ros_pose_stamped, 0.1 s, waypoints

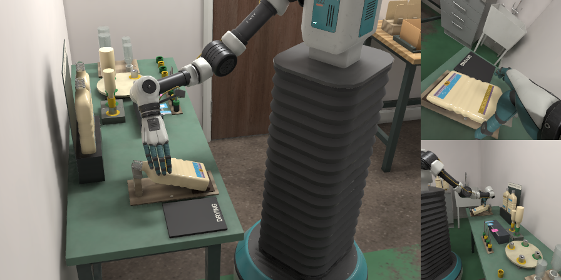R 558 -219 118, -9 6 -99, 58 81 0, 96, tips 14 -28 114, 21 121 114, 4 122 115, -12 123 111, -29 119 91. Base. Camera 1414 731 987, -63 -56 -53, -67 74 1
pose: {position: {x: 0.5582, y: -0.2187, z: 0.1181}, orientation: {x: -0.306, y: -0.950, z: -0.017, w: 0.051}}
gripper: {position: 0.0960}
thumb: {thumb_x: 0.0144, thumb_y: -0.0276, thumb_z: 0.1138}
index: {index_x: 0.0207, index_y: 0.1214, index_z: 0.1140}
middle: {middle_x: 0.0041, middle_y: 0.1224, middle_z: 0.1151}
ring: {ring_x: -0.0124, ring_y: 0.1226, ring_z: 0.1115}
little: {little_x: -0.0287, little_y: 0.1187, little_z: 0.0906}
base: {forward: 0.0000, left: 0.0000, turn_left: 0.000}

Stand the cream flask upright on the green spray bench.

pose: {position: {x: 0.5538, y: -0.2158, z: 0.0858}, orientation: {x: -0.302, y: -0.952, z: -0.015, w: 0.055}}
thumb: {thumb_x: 0.0156, thumb_y: -0.0226, thumb_z: 0.1158}
index: {index_x: 0.0207, index_y: 0.1194, index_z: 0.1150}
middle: {middle_x: 0.0041, middle_y: 0.1204, middle_z: 0.1151}
ring: {ring_x: -0.0124, ring_y: 0.1196, ring_z: 0.1135}
little: {little_x: -0.0287, little_y: 0.1157, little_z: 0.0935}
base: {forward: -0.0003, left: -0.0004, turn_left: 0.000}
